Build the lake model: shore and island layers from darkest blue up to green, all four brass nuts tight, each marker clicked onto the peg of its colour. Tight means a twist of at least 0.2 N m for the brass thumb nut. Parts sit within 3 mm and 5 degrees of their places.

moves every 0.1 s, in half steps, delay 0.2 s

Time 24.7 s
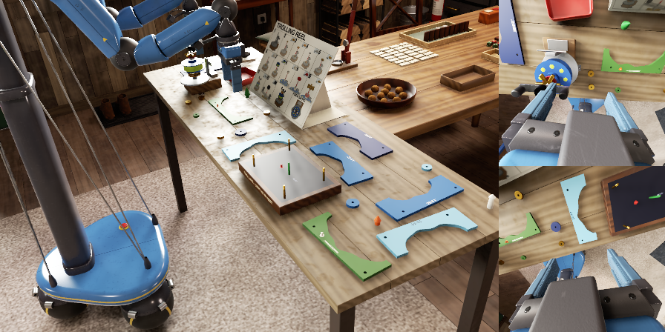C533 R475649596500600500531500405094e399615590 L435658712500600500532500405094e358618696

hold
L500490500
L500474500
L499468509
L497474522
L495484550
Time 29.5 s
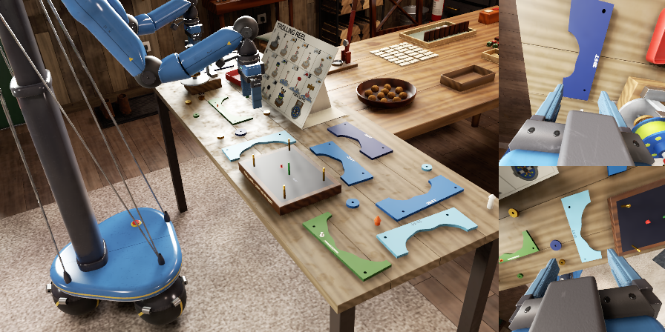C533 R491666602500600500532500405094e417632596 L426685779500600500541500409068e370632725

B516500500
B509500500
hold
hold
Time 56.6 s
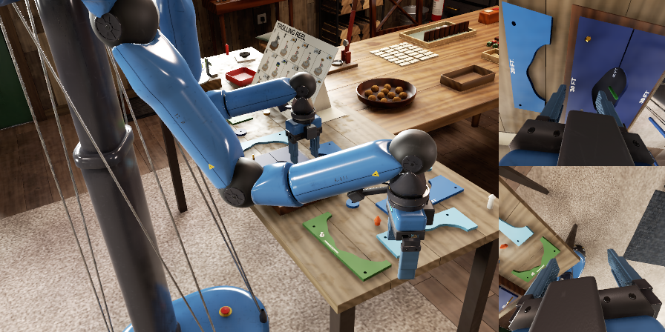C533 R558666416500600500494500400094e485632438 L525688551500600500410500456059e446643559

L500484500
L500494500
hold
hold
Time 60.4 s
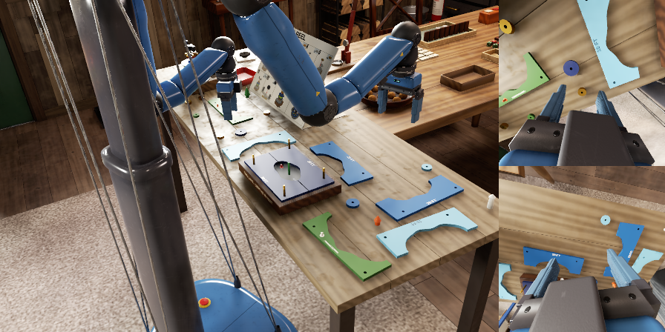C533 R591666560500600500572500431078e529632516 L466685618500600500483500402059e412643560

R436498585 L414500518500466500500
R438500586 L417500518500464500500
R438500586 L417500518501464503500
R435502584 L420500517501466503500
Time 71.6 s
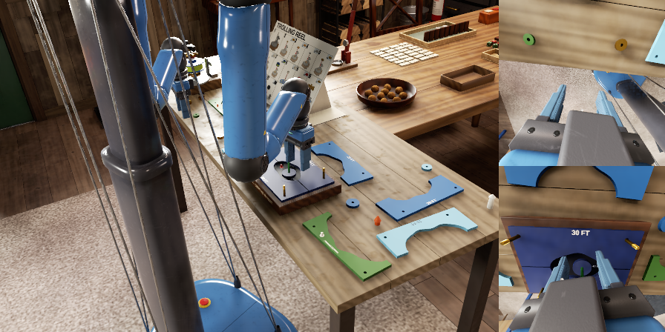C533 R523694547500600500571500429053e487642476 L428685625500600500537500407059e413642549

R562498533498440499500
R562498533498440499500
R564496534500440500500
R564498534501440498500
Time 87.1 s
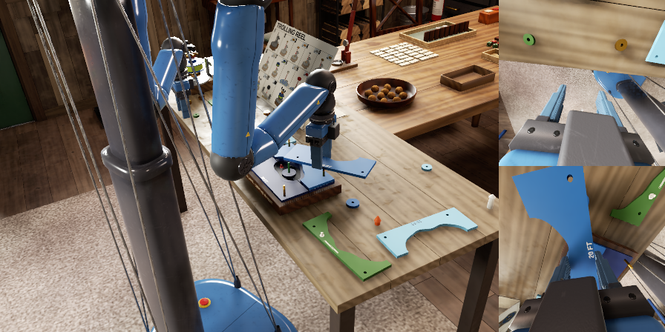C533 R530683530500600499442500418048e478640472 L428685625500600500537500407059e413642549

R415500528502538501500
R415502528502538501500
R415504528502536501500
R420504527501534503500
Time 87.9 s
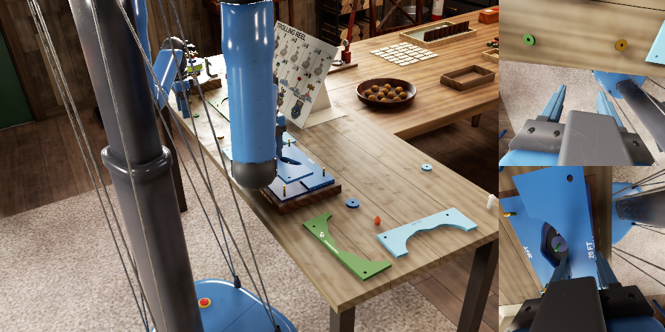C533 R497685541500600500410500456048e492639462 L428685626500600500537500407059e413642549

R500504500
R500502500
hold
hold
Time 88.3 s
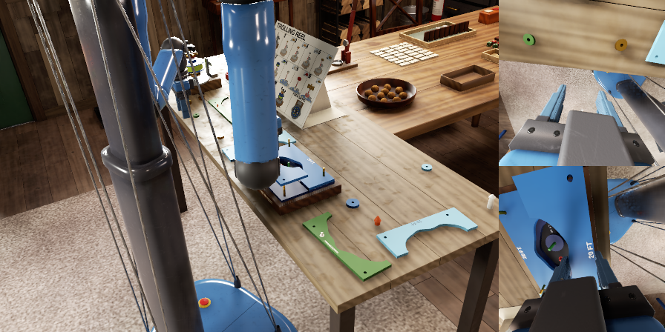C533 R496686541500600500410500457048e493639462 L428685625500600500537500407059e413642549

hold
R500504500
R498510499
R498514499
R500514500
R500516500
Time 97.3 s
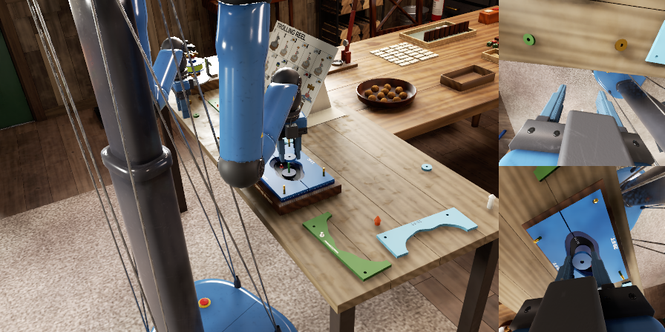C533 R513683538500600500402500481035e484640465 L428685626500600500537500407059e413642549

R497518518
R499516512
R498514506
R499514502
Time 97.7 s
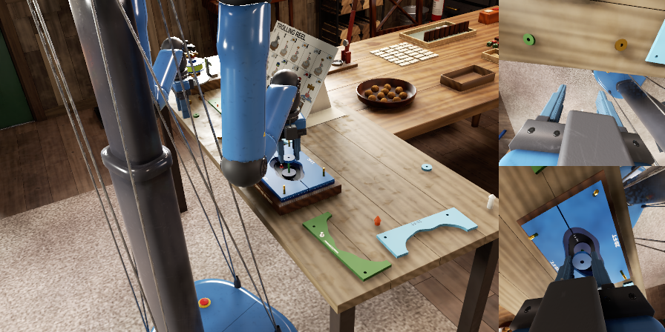C533 R513687541500600500402500481035e485640467 L428685626500600500537500407059e413642549

R500516500
R500520500
R500526500
R500528500
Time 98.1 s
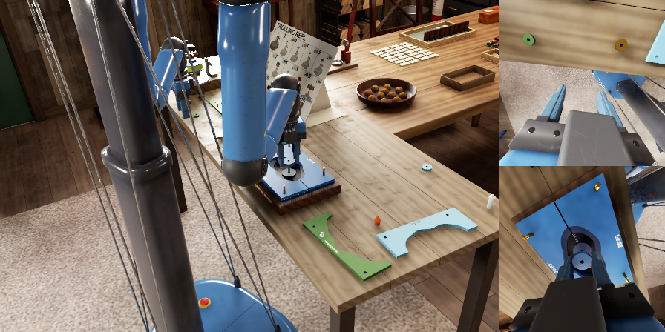C533 R513690542500600500402500481035e485640467 L428685625500600500537500407059e413642549

R500526500
R499522497
hold
R500502500
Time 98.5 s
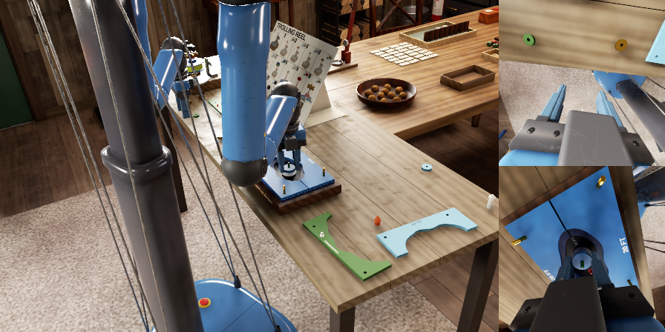C533 R513696542500600500402500481035e485640466 L428685626500600500537500407059e413642549

hold
R500500500
R500500500500500500514
R500500500500500500509
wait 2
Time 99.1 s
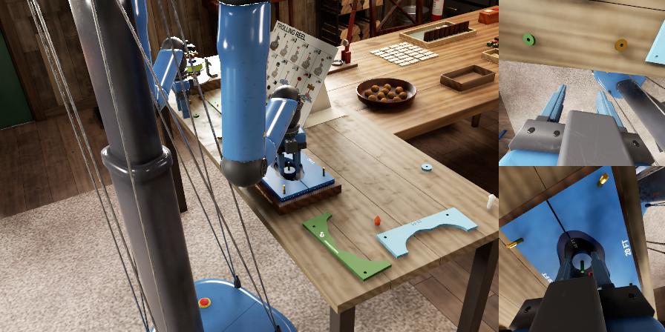C533 R513697542500600500402500481039e485640466 L428685626500600500537500407059e413642549

R500496500 L503500499500500500483
R500482500 L518502495
R501466498 L536504486
R509454494500502500500 L559508478
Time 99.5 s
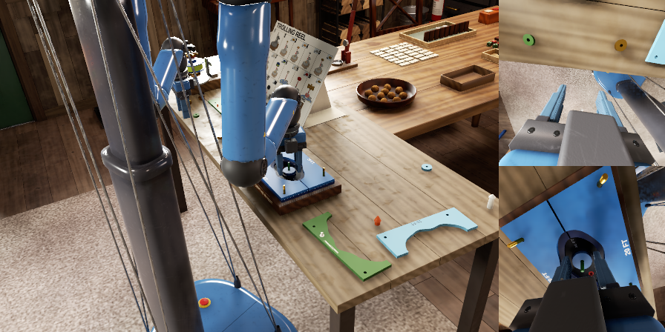C533 R513696542500600500402500481044e485640466 L429685625500600500537500407059e413642549

R519452486500506500510 L581510471500498500500
R539466471500518500500 L590512468
R558482458497530501500 L594512466
R573494451497536501500 L594512466499498497500
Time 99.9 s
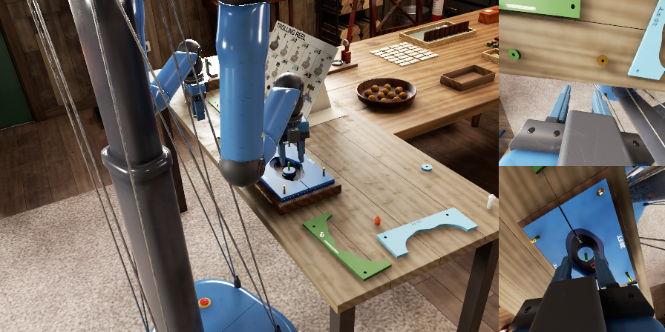C533 R519686537500600500400500491044e483640467 L448688618499600500537501407042e408642550

R580500448500538500500 L596512467
R579504445501538498500 L596512467
R579506445498538499500 L596512467498498499500
R582508445498538499500 L593514467
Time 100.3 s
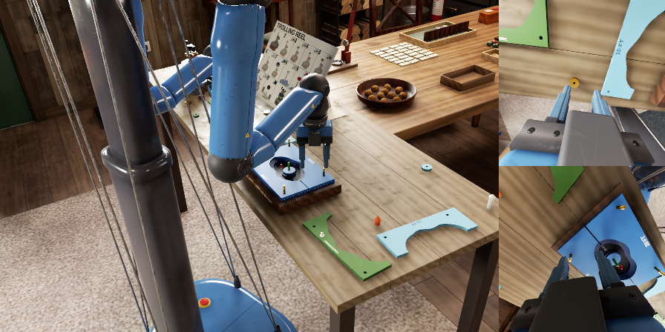C533 R534686527499600501401499516054e476640474 L467690612500600500538501408042e409643558

R582508445498538499500 L589516469
R582508445497538498500 L568518476
R582508445497538498500 L545518485
R579510445498538499500 L522512493499498497500
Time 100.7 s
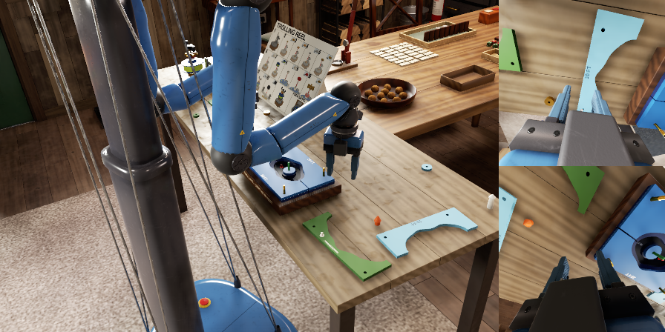C533 R554688513499600500412499547054e480642484 L486695605499600500539500408042e417644565

R579510445498538499500 L506506499
R579508445499538497500 L500504500
R582508445499538497500
R582510445498538499500
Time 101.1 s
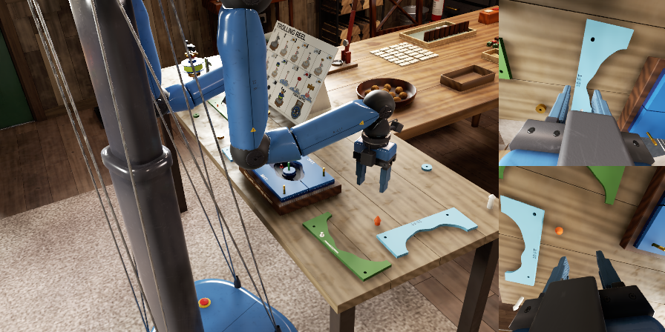C533 R569690503500600501427499568054e492644489 L488696605500600500540500408042e418644565

R581512447498538499500
R580512448498538499500
R574512449498536499500
R557514459498528499500
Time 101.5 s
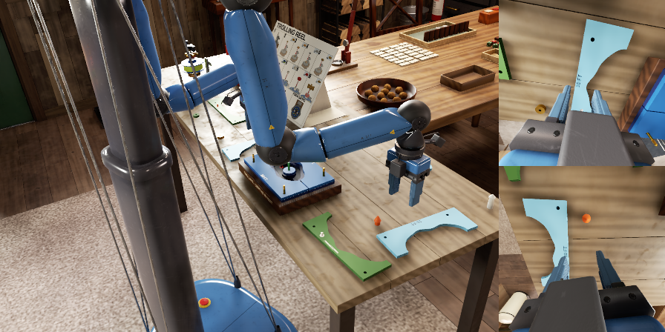C533 R587692491500600500449500586054e508642490 L488696605500600500540500408042e418644565

R540516474498518499500
R521514488
R508508496
R500504500
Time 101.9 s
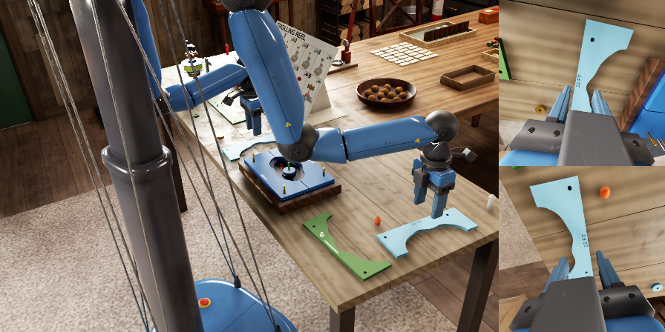C533 R597696485500600500463500593054e517641489 L488696605500600500540500408042e418644565

hold
hold
hold
L500514500
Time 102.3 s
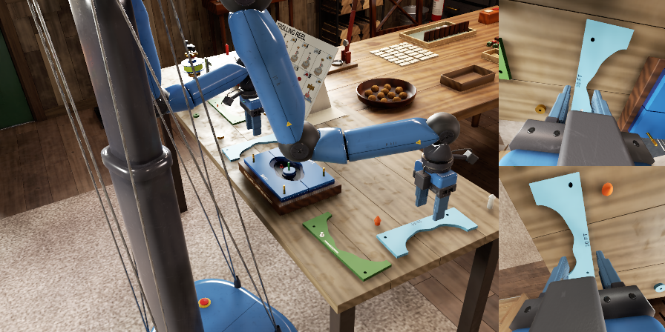C533 R597696485500600500462500593054e517641489 L488696605500600500540500408042e418644565

L498530499
L497540498
L498542499
L500532500
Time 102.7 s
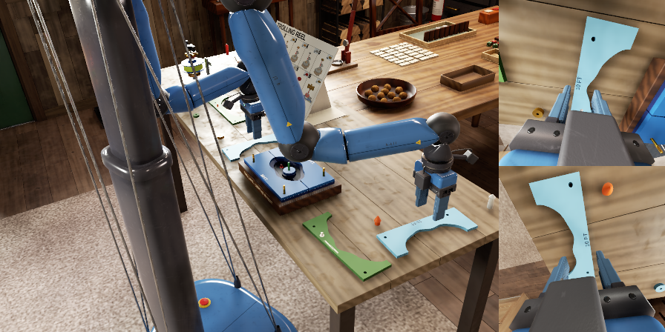C533 R597696485500600500462500593054e517641489 L487703604500600500540500408042e418644565

L500520500
hold
hold
L500500500500500500460
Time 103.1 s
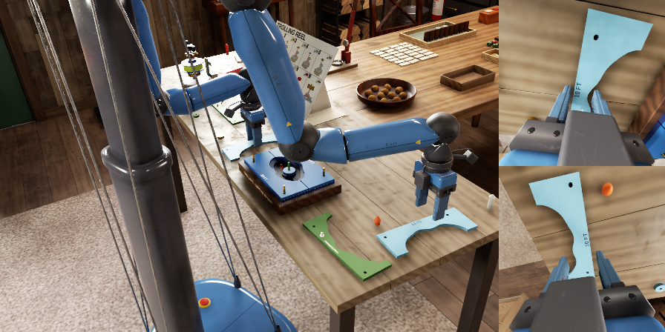C533 R597696485500600500462500593054e517641489 L487707604500600500540500408042e418644565

L500500500500500500460
L500500500500500500460
hold
L500498500500500500465
hold
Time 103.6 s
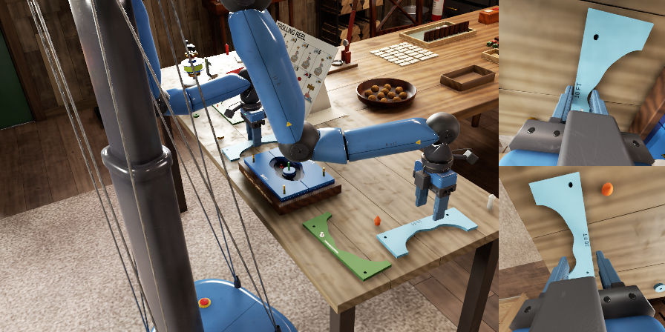C533 R597696485500600500462500593054e517641489 L487707604500600500540500408030e418644565

hold
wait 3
L500484500
L500464500
L502440494
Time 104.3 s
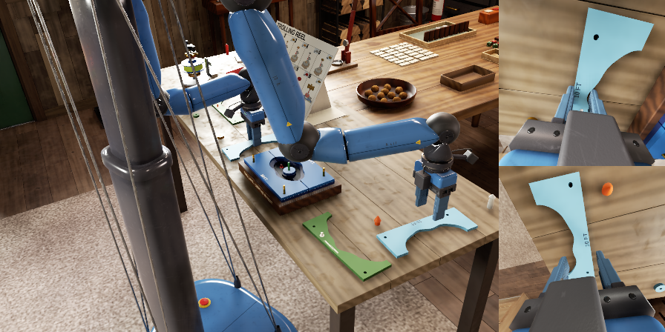C533 R597696485500600499462500593054e517641489 L488706604500600500540500408030e418644565

L509426487500504500500
L523432470499526502500
L537446450499550502500
L547460435500562500500
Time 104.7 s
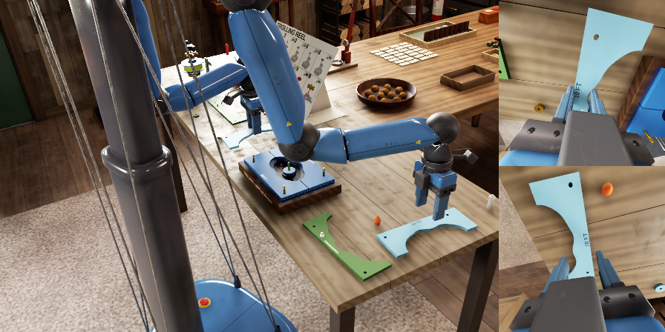C533 R597696485500600499462500593054e517641489 L490691601500600500532500405030e419643566

L553472430500564500500
L556480427500564500500
L557484425498564499500
L557488425498562499500
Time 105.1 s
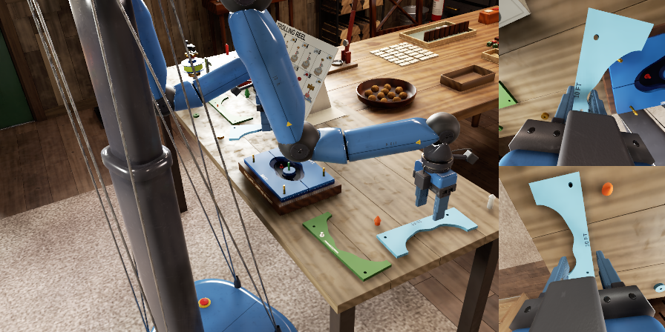C533 R597696485500600499462500593054e517641489 L502685586500600501484501401030e426643567

L558492423498562499500
L559496422500564500500
L558498423500564500500
L556500427498560499500
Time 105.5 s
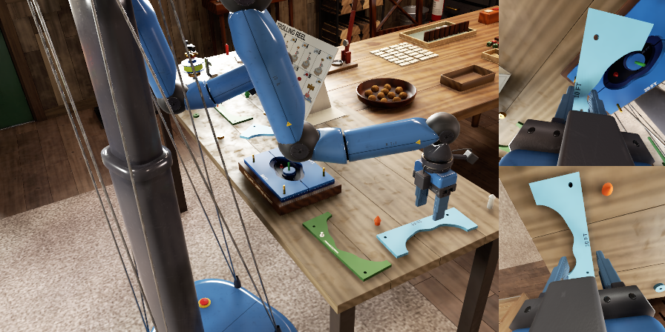C533 R597696485500600499462501593054e517641489 L514683569500600501439500421030e437641565

L551502433498556499500
L538506449498542499500
L524510465498526499500
L511510484500512500500
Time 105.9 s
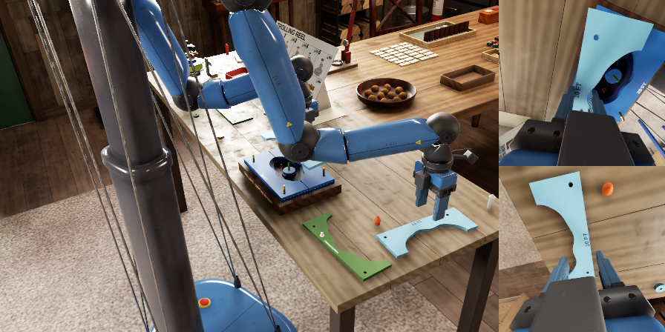C533 R597696485500600499462500593054e517641489 L525684555500600500412500452030e447638562

L503508495
L500504500
hold
hold
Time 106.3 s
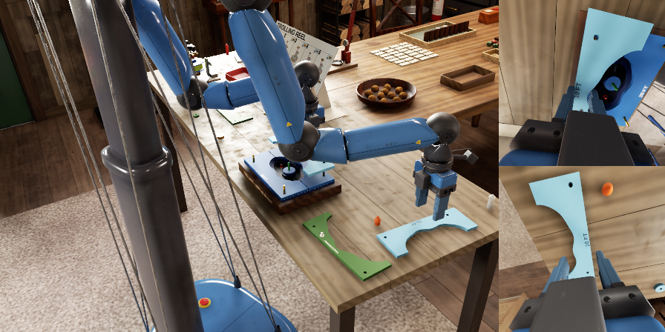C533 R597696485500600499462500593054e517641489 L527686552500600500410500457030e448638561

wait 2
L499506502
L499512502
L497512501
L497512501
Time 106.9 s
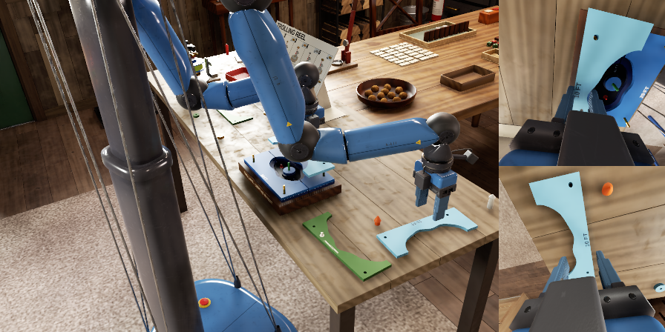C533 R597696485500600500462500593054e517641489 L527687553500600500410500456030e448638561

L500514500
L500516500
L500518500
L498520499
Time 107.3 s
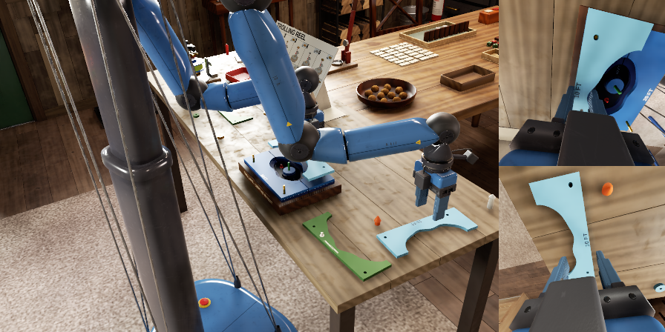C533 R597696485500600500462500593054e517641489 L527690553500600500410500456030e448638561

L498520499
L500516500
L500508500
L500502500
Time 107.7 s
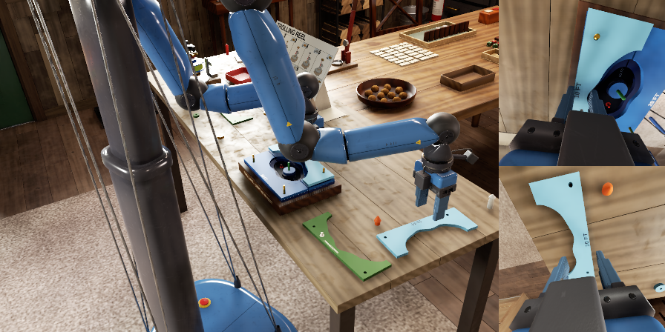C533 R597696485500600500462500593054e517641489 L527695553500600500410500456030e447638561

hold
hold
L499500502500500500514
L499500502500500500509
hold
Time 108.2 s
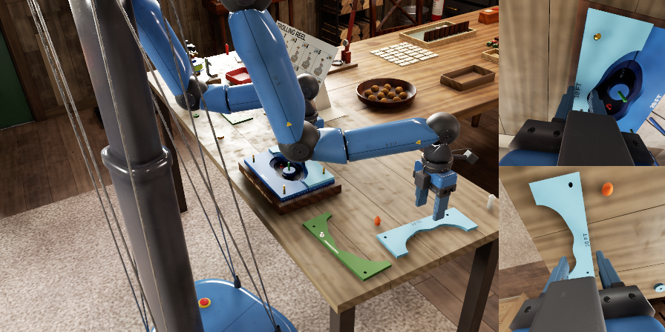C533 R597696485500600500462500593054e517641489 L527695553500600500410500456030e447638561

hold
hold
hold
R500502500 L500496500
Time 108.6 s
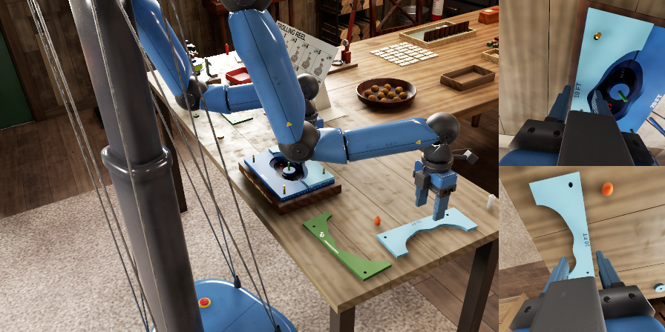C533 R597696485500600500462500593054e517641489 L527695553500600500410500456039e447638561

R500514500 L500484500
R498528499502500501500 L499474502500498500500
R498540499 L495474518500494500500
R498542499 L487480540500490500500
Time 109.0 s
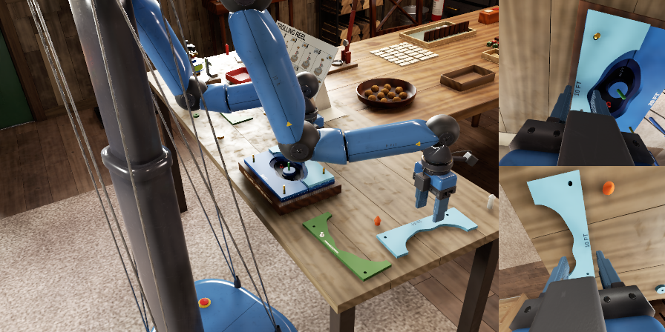C533 R597701485499600500462500593054e517641489 L527691553500600500411500455039e447638561

R497532501 L480484564500482500500
R499518502498500499460 L475486582500476500500
R500508500498500499460 L473488591500476500500
R500502500501500498460 L472486593500476500500
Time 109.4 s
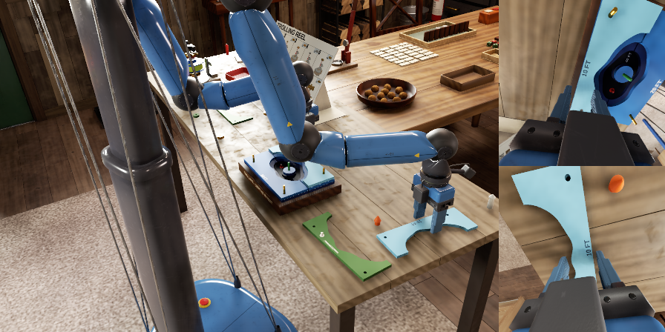C533 R596707485499600500462500593054e517641489 L523688566500600500417500445039e443639565

L473488588502476501500
L475490578502478501500
R500500500499500502460 L482492558502484501500
R500498500499500502490 L488494538502490501500
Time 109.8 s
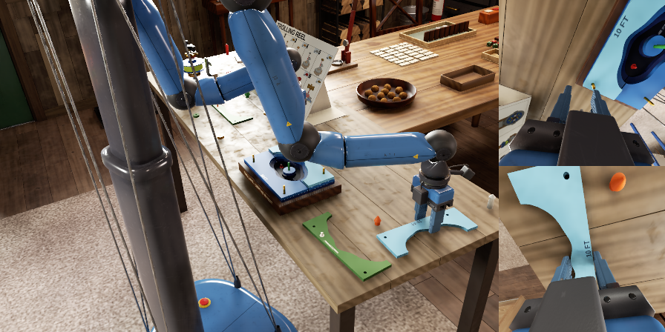C533 R596707485500600500462500593040e517641489 L516685587500600499429500429039e439640569

R500500500500500500490 L495496518500494500500
R500500500500500500490 L499498504
hold
hold
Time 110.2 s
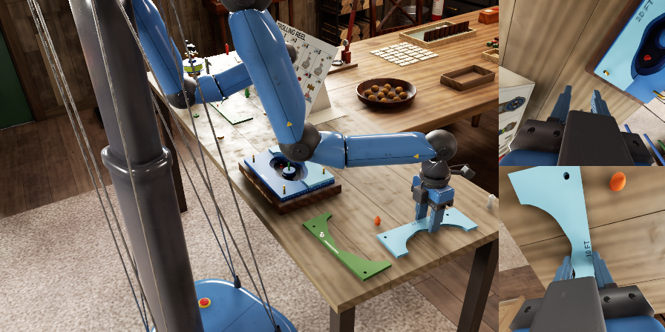C533 R596707485500600500462500593040e517641489 L515685590500600499432500427039e439640570

hold
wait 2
R494484501
R488468506500498500500
R470462518500486500500
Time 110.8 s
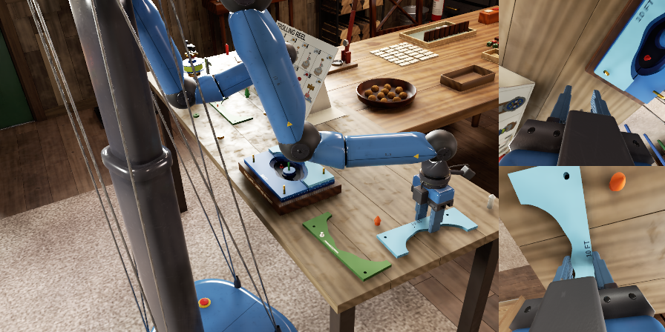C533 R596706485500600500462500593040e517641489 L515685590500600500432500427039e439640570

R449464528500474500500
R433468536500468500500
R424468542502464501500
R420468545502462501500
